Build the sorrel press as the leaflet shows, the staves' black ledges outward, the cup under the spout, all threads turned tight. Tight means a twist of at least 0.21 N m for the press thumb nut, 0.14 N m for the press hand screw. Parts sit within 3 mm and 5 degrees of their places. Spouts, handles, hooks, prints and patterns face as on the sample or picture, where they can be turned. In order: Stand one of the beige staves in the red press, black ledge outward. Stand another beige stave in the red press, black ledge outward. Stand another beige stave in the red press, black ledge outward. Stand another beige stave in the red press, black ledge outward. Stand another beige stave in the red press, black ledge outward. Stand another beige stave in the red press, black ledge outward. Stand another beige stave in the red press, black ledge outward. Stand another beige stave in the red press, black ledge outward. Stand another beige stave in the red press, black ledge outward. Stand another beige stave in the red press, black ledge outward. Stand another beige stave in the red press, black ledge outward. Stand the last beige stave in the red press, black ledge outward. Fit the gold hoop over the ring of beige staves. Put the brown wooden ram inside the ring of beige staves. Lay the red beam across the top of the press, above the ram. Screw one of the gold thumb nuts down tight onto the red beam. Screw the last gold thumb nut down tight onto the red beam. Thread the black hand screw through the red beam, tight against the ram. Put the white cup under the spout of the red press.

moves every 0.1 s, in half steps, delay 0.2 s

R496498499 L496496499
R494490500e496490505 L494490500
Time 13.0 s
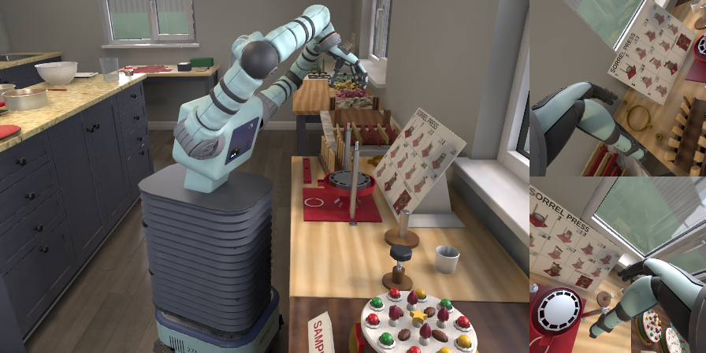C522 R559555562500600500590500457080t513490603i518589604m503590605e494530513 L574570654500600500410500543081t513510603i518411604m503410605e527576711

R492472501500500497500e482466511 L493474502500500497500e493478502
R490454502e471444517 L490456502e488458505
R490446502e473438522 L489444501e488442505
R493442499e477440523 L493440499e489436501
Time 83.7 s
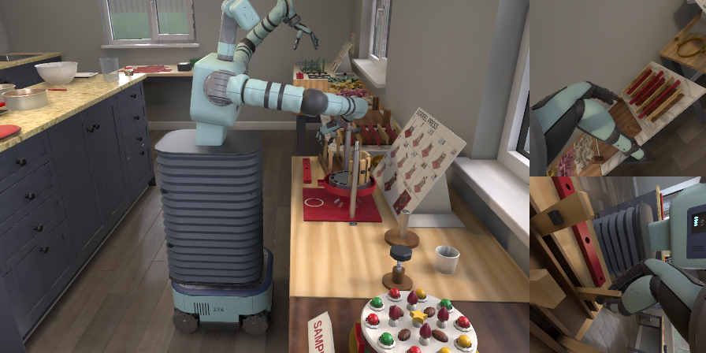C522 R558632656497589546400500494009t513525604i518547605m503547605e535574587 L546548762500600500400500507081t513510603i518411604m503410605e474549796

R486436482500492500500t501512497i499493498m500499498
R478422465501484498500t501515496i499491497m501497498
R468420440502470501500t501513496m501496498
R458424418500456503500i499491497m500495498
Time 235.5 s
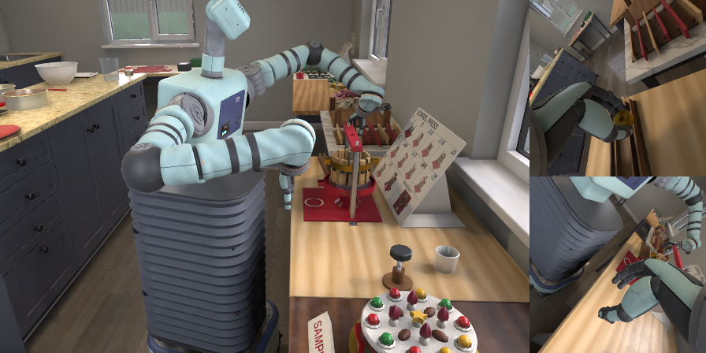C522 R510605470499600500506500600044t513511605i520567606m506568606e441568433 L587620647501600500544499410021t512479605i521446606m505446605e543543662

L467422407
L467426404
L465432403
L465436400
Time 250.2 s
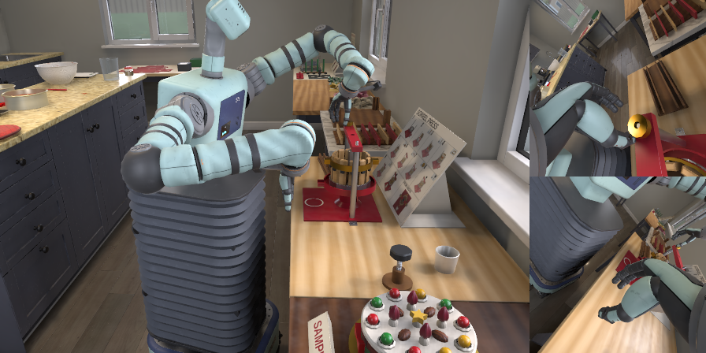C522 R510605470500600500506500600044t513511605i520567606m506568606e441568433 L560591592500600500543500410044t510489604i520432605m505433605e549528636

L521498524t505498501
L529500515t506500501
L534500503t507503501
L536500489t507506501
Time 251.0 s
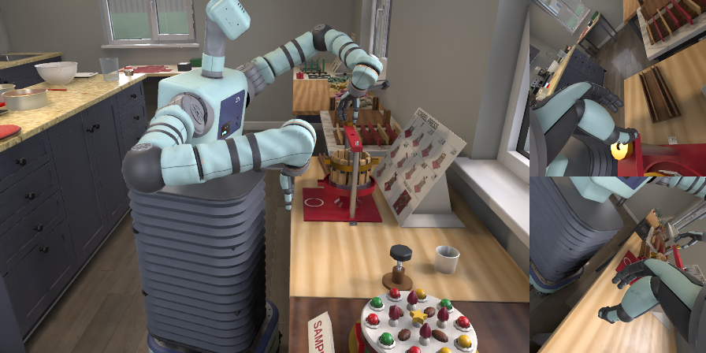C522 R511605470499600500506500600044t513511605i520567606m506568606e441568433 L568591595500600500544500410043t516488605i520432605m505433605e549527636

L475498486
L470498495t497499499
L469498505
L473498516t497496499
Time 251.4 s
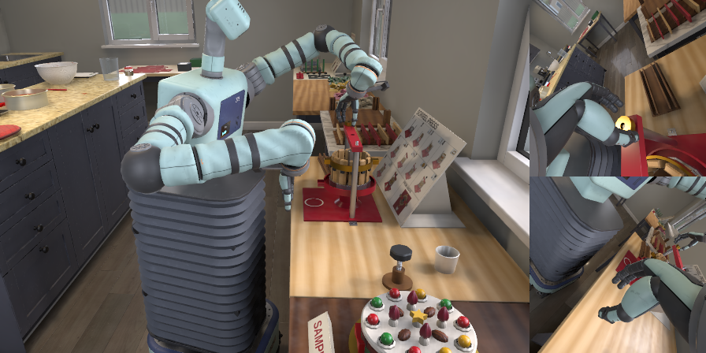C522 R510605470500600500506500600044t513511605i520567606m506568606e441568433 L566591590500600500544500410046t515491605i520432605m505433605e550528633

L479498524t499496500
L489498530t500495500
L502498531t501496500
L512498529t503496500
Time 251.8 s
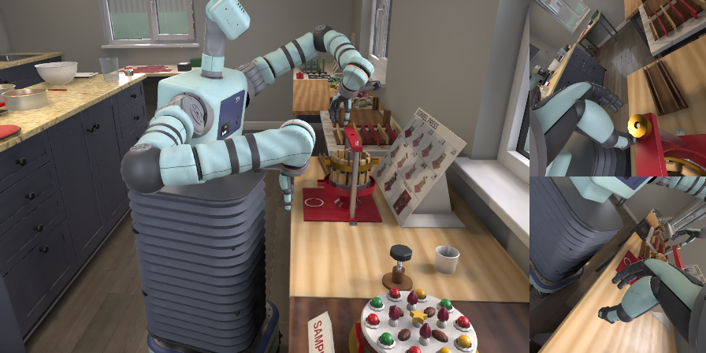C522 R510605470500600500506500600044t513511605i520567606m506568606e441568433 L560591592501600500544500410045t511490604i520432605m505433605e549528636

L521500524t505498501
L531500516t507500501
L533500502t507503501
L532498488t506506501
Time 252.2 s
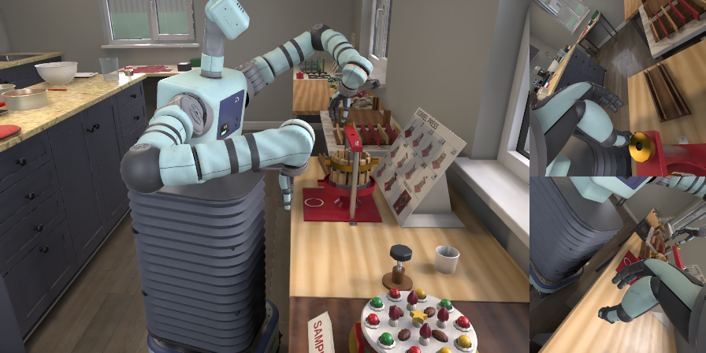C522 R510605470500600500506500600044t513511605i520567606m506568606e441568433 L562591597500600500544500410039t509484604i520432605m505433605e547527641

L523498477t503506501
L508498470t500505500
L493496472t498503500e511510475
L480496477t497501499
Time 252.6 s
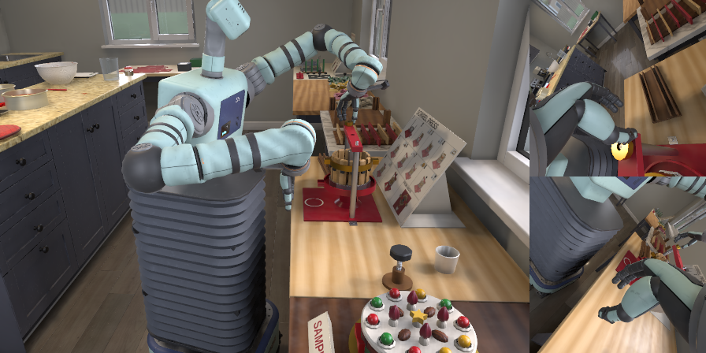C522 R511605470499600500506500600044t513511605i520567606m506568606e441568433 L568591595500600500544500410042t515487605i520432605m505433605e549527637

L482498487
L490498496t497498500
hold
hold
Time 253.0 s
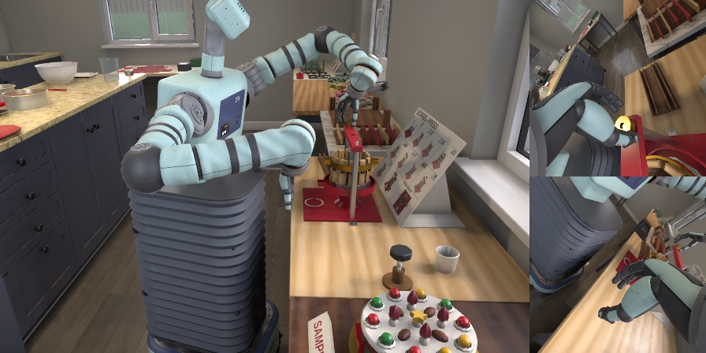C522 R510605470500600500506500600044t513511605i520567606m506568606e441568433 L566591590500600500544500410046t514491604i520432605m505433605e550529633

L500498497500502500500t499499500i500503500m500503500
L501498493500506500500i500505500m500505500
L502496491
L504496493500502500500i500505500m500505500
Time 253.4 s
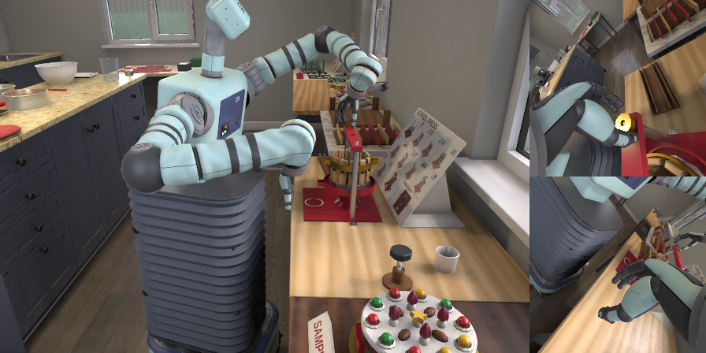C522 R510605470500600500506500600044t513511605i520567606m506568606e441568433 L566591589500600500543500410044t513490605i520434605m505434605e550529632

L503498497i500505500m500505500
L500498500500502500500i500505500m500505500
Li500505500m500505500
L497498503i500505500m500505500
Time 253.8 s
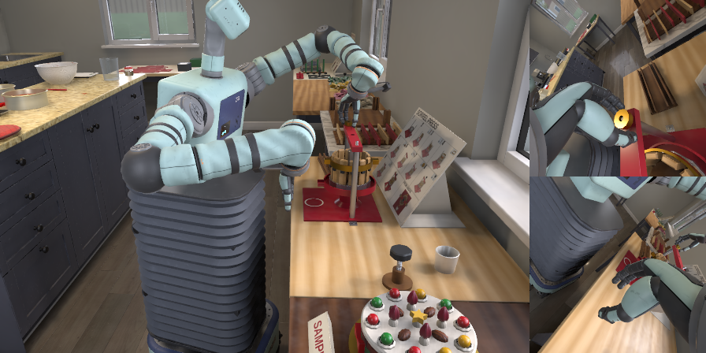C522 R510605470500600500506500600044t513511605i520567606m506568606e441568433 L567591587500600500541500409037t513490605i520440605m505440605e550528630

Li500505500m500505500
L497498503500502500500i500503500m500502500
Lt501491499i500503499m500503499
Lt501479496i499508497m499507496
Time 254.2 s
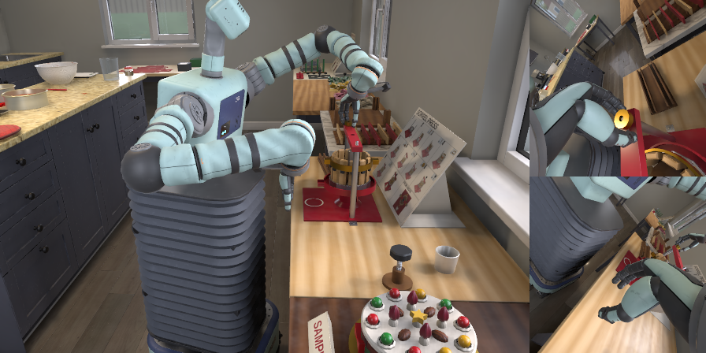C522 R510605470500600500506500600044t513511605i520567606m506568606e441568433 L567591587500600500540500408032t512490605i520445606m505445605e550528630

Lt503470492i498513495m499512494
L500498500498506499500t502473491i498514495m499513494
L499496502498524499500t502473490i498516494m500515493
L499496502500544500500i498517494m500516493
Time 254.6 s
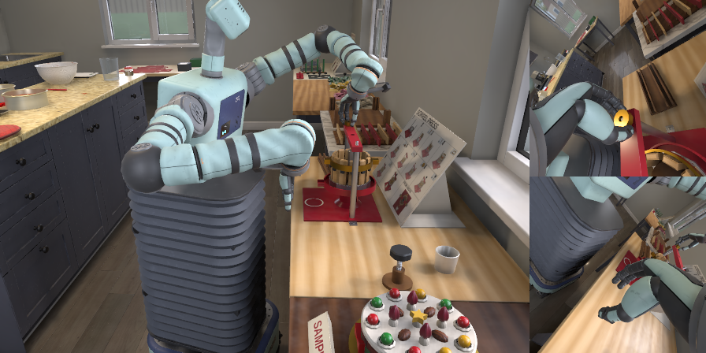C522 R510605470499600500506500600044t513511605i520567606m506568606e441568433 L567591587500600500539500408021t514480603i520447605m505447604e550528630

L499496502500552500500t502473490
L500496500500554500500
L500498500500554500500
L500498500500554500500
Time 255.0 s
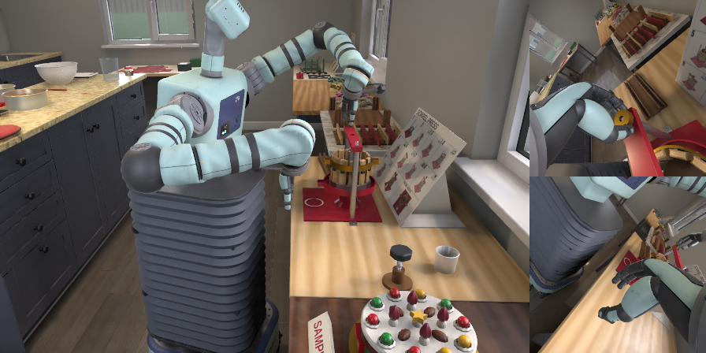C522 R510605470500600500506500600044t513511605i520567606m506568606e441568433 L567591587500600500508500400020t514480604i522448605m506447604e549525630

L500498500500556500500
L500496500500556500500
L500496500498554499500
L501498498498554499500
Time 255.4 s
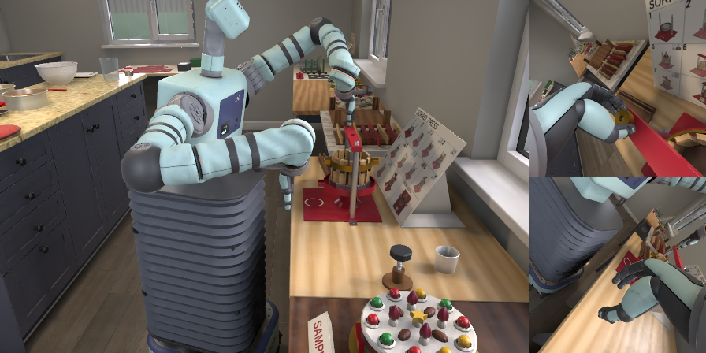C522 R510605470500600500506500600044t513511605i520567606m506568606e441568433 L567591588500600500468500405020t517480604i522448605m506448604e547522632

L500496497500556500500t496472489m499513494
L500496497500556500500
L501498496500556500500
L502496494500556500500t496473489m499510495
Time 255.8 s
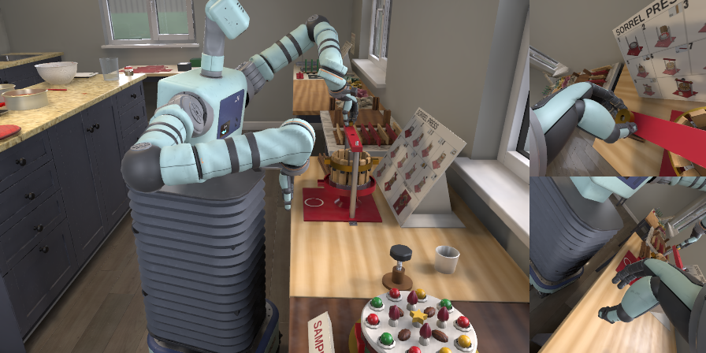C522 R510605470500600500506500600044t513511605i520567606m506568606e441568433 L567591588500600500433500426019t518480604i522447605m506450604e544520638

L501496493500556500500
L502496491498554499500i496519493m499507497
L501496493498542499500t493473490
L501496493500530500500
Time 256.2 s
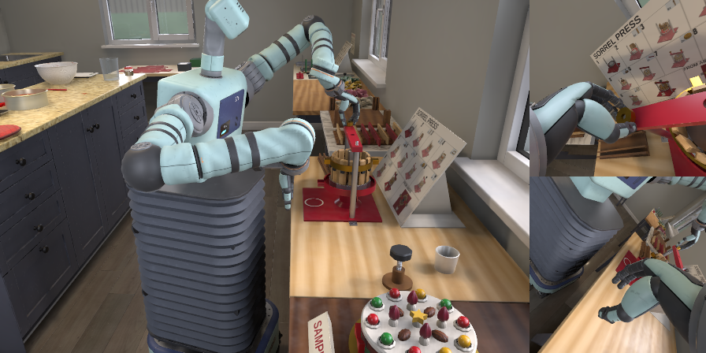C522 R510605470500600500506500600044t513511605i520567606m506568606e441568433 L567591588500600500409500458018t519479603i522446605m505453603e541520646

L498498499500500500500t491474490i496520492
hold
hold
Lt490474490
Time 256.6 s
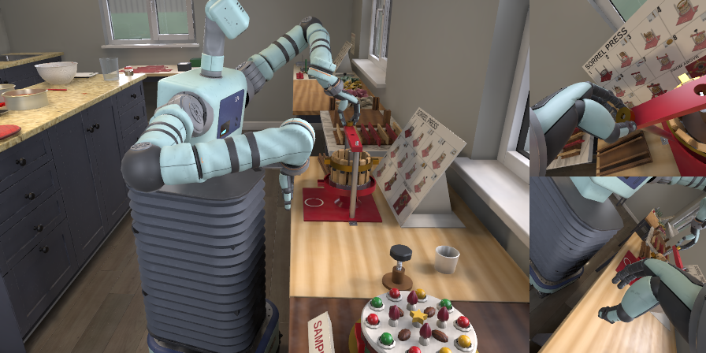C522 R510605470500600500506500600044t513511605i520567606m506568606e441568433 L567591588500600500405501468017t519478603i521445606m504453604e540521651

hold
Lt492475490i496519492
L500496494500500500500t495488497i498509498m501503499
L501494490500496500500t501500500i500499500m500499500
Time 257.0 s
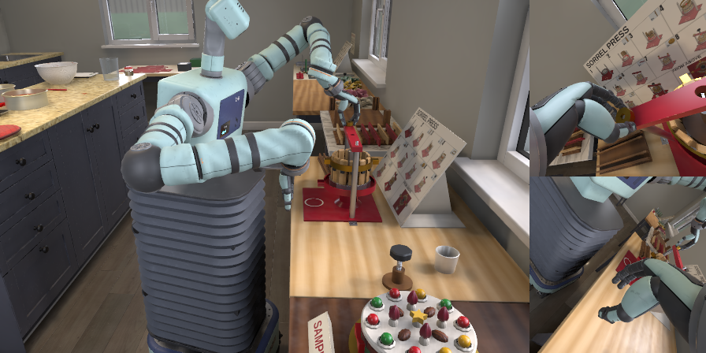C522 R510605470500600500506500600044t513511605i520567606m506568606e441568433 L567591588500600500405501467017t519479604i522445606m504453604e540521650

L501492490500494500500t500501500
L502494491500492500500t500501500i500499500m500499500
L502494491498474499500t499502500i500499500m500498500
L501496493498450499500t500503500i500497500m500497500
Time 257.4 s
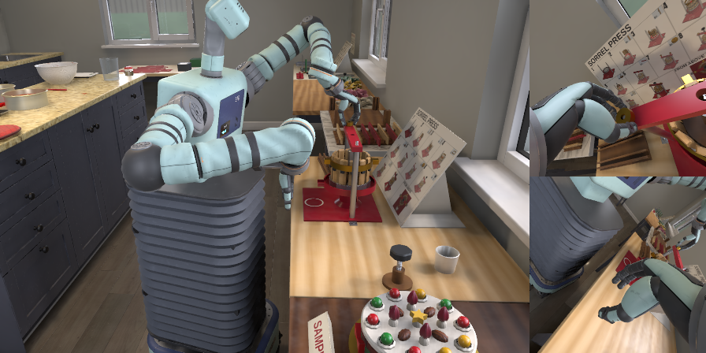C522 R510605470500600500506500600044t513511605i520567606m506568606e441568433 L567591588500600501407500464021t520480604i522443606m503450604e540521649

L500496494500434500500t497506500i499494500m501489500
L500496497500430500500t496504500i499495499m502488499
L497496500500430500500t495500500i499497499m502489499
L496498505498430499500m502496500
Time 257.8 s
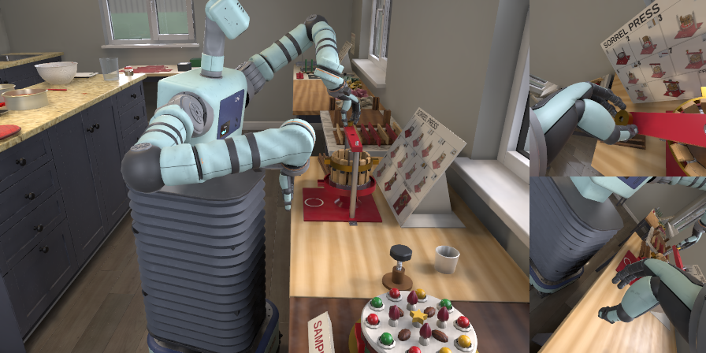C522 R510605470499600500506500600044t513511605i520567606m506568606e441568433 L567591587500600500427500431031t518484604i521439606m503442605e543520641

L496498505498448499500t497498501i499500500m501501501
L497498503500476500500
hold
hold
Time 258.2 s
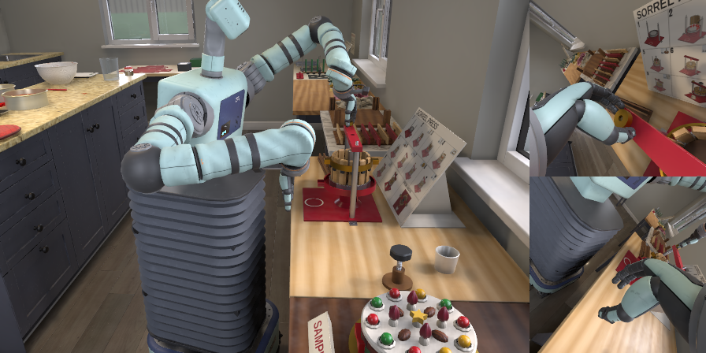C522 R510605470500600500506500600044t513511605i520567606m506568606e441568433 L567591587500600500463500407034t513484604i520438605m506437605e546520633

Lt500499500
L497498503500504500500t500494500i500505500m500505500
L499498504500506500500
Lt500494500i500505500m500505500
L499496504500502500500t500499500i500505500m500505500
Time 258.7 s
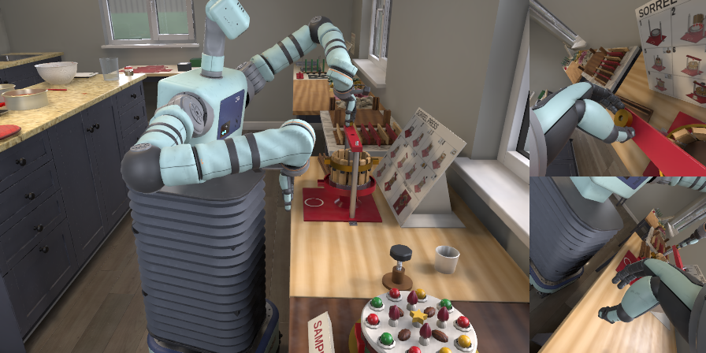C522 R510605470500600500506500600044t513511605i520567606m506568606e441568433 L567591587500600500463500407031t513482605i520439605m506439605e546521633

L499498504500502500500i500505500m500505500
L499498504t500497499i500501500m500501500
L499498504500502500500t501484496i499504499m499505498
Lt502472490i498510496m499510495
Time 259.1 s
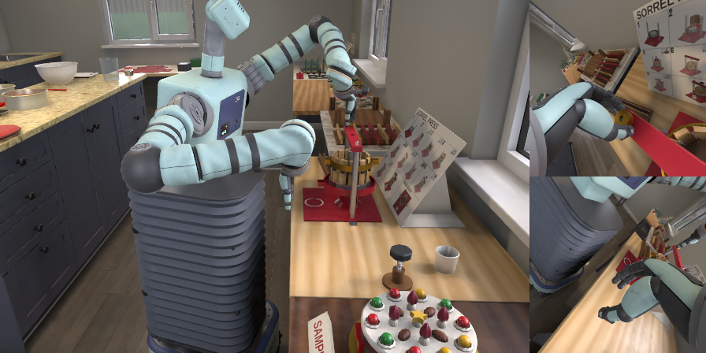C522 R510605470500600500506500600044t513511605i520567606m506568606e441568433 L567591587500600500461500408024t513480605i520444606m506444606e546520633

L499498502498502499500t503465485i498514494m499514493
L499498504498506499500t503467486i498514495
L499496504500522500500i498515495m500515494
L499496504500540500500i498514495m500514494
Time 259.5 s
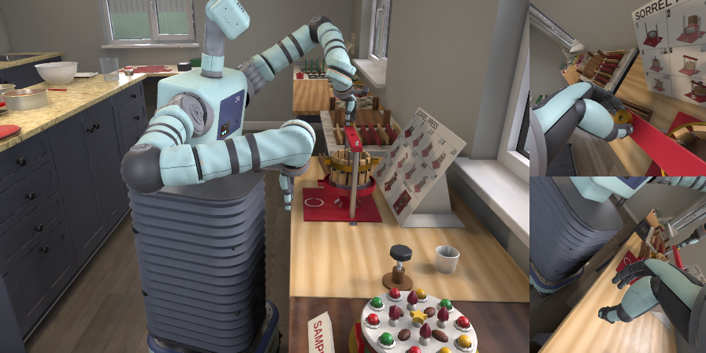C522 R510605470500600500506500600044t513511605i520567606m506568606e441568433 L567591587500600500459500409020t513477604i520445605m505445605e546520633

L499496504500550500500t501468486
L500496503500552500500
L500496503500552500500
L502496501500550500500t494469486i499516495m500511495
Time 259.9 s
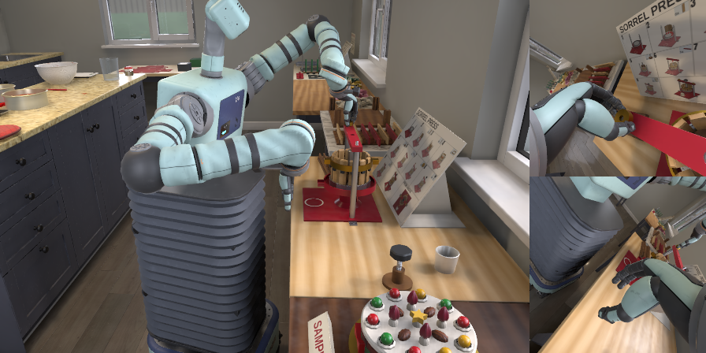C522 R510605470500600500506500600044t513511605i520567606m506568606e441568433 L567591587500600500438500422019t518477605i519445605m505446605e544519637

L502496501500538500500t491469486
L501496498500526500500
L501496498500520500500t487469486i499517494
L501496498498520499500t486470486
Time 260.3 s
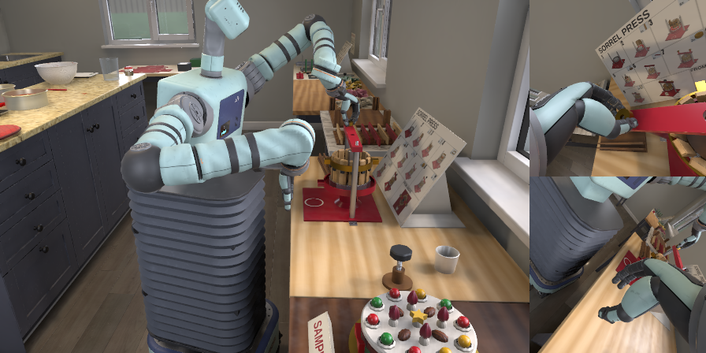C522 R510605470500600500506500600044t513511605i520567606m506568606e441568433 L567591588500600500416500446017t524476604i519444605m504449604e542520644

L501496498498520499500t485470486
L500496500500520500500t484470486
Lt484470486i498514495
hold
